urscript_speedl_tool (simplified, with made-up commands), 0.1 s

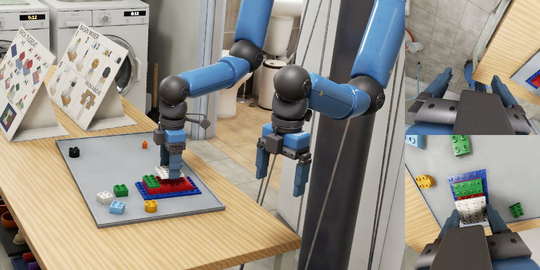R -38 736 1557, 0 100 0, -36 0 93, 63. L 209 601 1243, 0 100 0, -70 0 72, 94. Base. Camera 808, 3 38 93, 100 -7 0

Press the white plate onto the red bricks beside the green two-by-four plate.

right: speedl(in_tool([0.001, -0.002, 0.017, 0.00, 0.00, 0.00]), a=5)
right: rq_move(114)
left: speedl(in_tool([0.000, 0.000, 0.000, 0.00, 0.00, 0.00]), a=5)
left: rq_move(0)
set_base([0.000, 0.000, 0.00])
